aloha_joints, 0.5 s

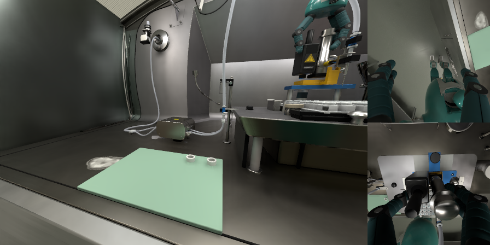R joints 47 137 -46 69 -55 105 -65, 181 -674 1245, 0 -1 -100, -87 -49 0, 65, tips 0 -45 146, 12 39 147, -12 36 147. L joints 115 65 -60 94 -62 115 -26, 398 188 1249, 0 0 -100, 0 -100 0, 126, tips 0 75 145, 12 -74 147, -12 -74 147. Torso joints 482. Base. Head -45 12. Camera 175 -67 1091, 69 -69 -21, -71 -71 0
[2.002, 1.139, -1.045, 1.647, -1.080, 2.015, -0.454, 1.00, 0.000, 0.075, 0.145, 0.012, -0.074, 0.147, -0.012, -0.074, 0.147, 0.818, 2.384, -0.800, 1.199, -0.953, 1.829, -1.135, 0.52, 0.000, -0.045, 0.146, 0.012, 0.039, 0.147, -0.012, 0.036, 0.147, 0.482, 0.000, 0.000, 0.000, -0.785, 0.208]

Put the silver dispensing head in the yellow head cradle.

[2.000, 1.142, -1.044, 1.650, -1.079, 2.014, -0.455, 1.00, 0.000, 0.075, 0.145, 0.012, -0.074, 0.147, -0.012, -0.074, 0.147, 0.865, 2.407, -0.876, 1.259, -0.934, 1.775, -1.123, 0.40, 0.000, -0.013, 0.139, 0.012, 0.011, 0.141, -0.012, 0.012, 0.141, 0.482, 0.000, 0.000, 0.000, -0.785, 0.208]
